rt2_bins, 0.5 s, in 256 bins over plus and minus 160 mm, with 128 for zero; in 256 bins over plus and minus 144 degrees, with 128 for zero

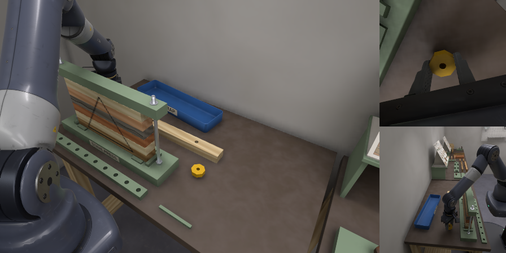R 490 322 837, 0 0 -100, 61 79 0, 38. Base. Camera 26 -363 1363, 64 45 -62, 58 -81 2

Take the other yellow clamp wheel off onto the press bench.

0 127 128 126 128 128 128 189 128 128 128
